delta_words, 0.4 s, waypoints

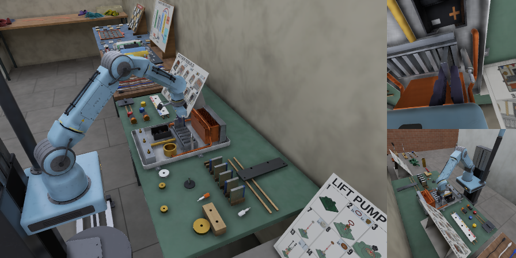R -97 690 1100, 1 100 1, -38 0 92, 9. Base. Camera 772, -2 57 82, 100 3 0

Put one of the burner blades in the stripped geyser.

R left 1 down 8 tipleft 1 close 9
